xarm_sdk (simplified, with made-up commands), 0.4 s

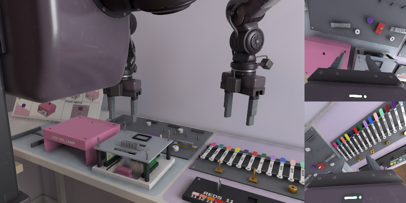R 475 -237 142, 0 0 -100, -41 -91 -1, 67. L 366 93 109, -1 0 -100, 17 -98 0, 67. Base. Camera -236 -415 375, 81 53 -27, 55 -83 1
right.set_servo_cartesian([475.4, -237.2, 141.9, -179.7, 0.0, -24.4])
right.set_gripper_position(519)
left.set_servo_cartesian([366.5, 92.6, 108.5, 179.9, 0.4, 9.9])
left.set_gripper_position(516)
base.move(0.0, 0.0, 0.0)

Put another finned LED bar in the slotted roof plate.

right.set_servo_cartesian([475.1, -237.2, 142.3, -179.6, 0.0, -24.4])
left.set_servo_cartesian([434.9, 165.6, 92.7, 180.1, 0.2, 12.6])
base.move(-0.1, -0.1, 0.0)
